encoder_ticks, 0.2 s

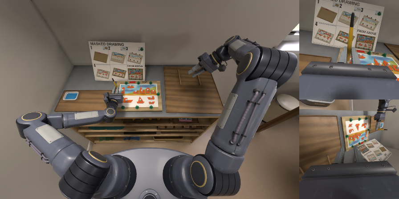R joints 1 41 -26 65 35 86 -28, 559 -246 271, -1 64 -77, -1 77 64, 28. L joints 58 78 47 119 -24 -66 117, 571 228 121, 99 0 -14, 2 -100 7, 11. Torso joints 565. Base. Head 0 56. Camera 45 0 766, 56 0 -83, 0 -100 0
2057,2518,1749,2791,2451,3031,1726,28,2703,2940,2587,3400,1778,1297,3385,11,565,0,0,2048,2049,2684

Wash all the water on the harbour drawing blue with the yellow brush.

2057,2518,1749,2791,2451,3031,1726,28,2708,2947,2583,3392,1761,1300,3391,0,565,0,0,2048,2049,2684
